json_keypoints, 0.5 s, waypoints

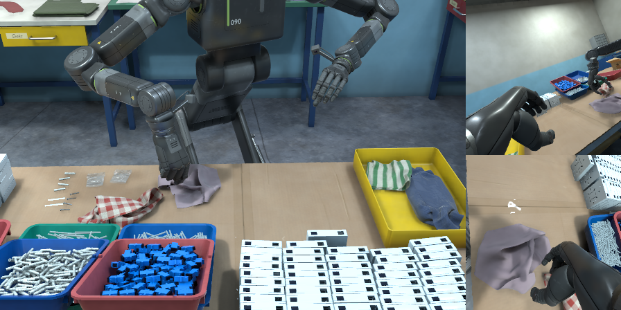R 373 -385 66, -42 -15 -89, 84 29 -45, 32, tips 15 13 125, 15 77 125, 6 43 74, -10 40 66, -21 39 60. L 358 82 174, 28 -67 -68, -60 43 -67, 42, tips 15 -18 124, 21 -75 125, 4 -75 125, -13 -76 122, -27 -78 110. Base. Camera 1429 -704 808, -76 36 -53, 44 90 -1
{"right": {"points": [424.2, -366.9, 173.2, 351.6, -392.5, 77.6, 395.1, -377.3, 54.4], "thumb": [15.1, 13.4, 124.7], "index": [15.3, 76.8, 125.4], "middle": [6.0, 43.2, 74.0], "ring": [-9.8, 40.1, 66.2], "little": [-21.1, 39.0, 59.8]}, "left": {"points": [324.6, 163.2, 256.4, 339.8, 95.8, 153.4, 377.0, 68.9, 195.4], "thumb": [15.0, -18.0, 124.2], "index": [20.9, -75.4, 125.3], "middle": [4.2, -75.2, 125.2], "ring": [-12.6, -75.7, 121.5], "little": [-27.5, -77.7, 109.6]}, "base": [0.0, 0.0, 0.000]}

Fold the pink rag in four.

{"right": {"points": [424.7, -372.8, 159.3, 352.8, -396.2, 64.3, 384.0, -386.1, 45.7], "thumb": [15.0, 22.9, 124.7], "index": [15.4, 69.9, 125.4], "middle": [6.0, 43.2, 73.9], "ring": [-10.8, 40.1, 66.2], "little": [-20.8, 39.0, 59.6]}, "left": {"points": [325.3, 163.1, 256.5, 341.0, 95.6, 153.9, 377.4, 69.1, 195.1], "thumb": [15.2, -18.8, 124.4], "index": [20.8, -74.2, 125.5], "middle": [4.2, -75.3, 125.2], "ring": [-12.7, -75.5, 121.5]}, "base": [-0.2, 0.4, 0.000]}
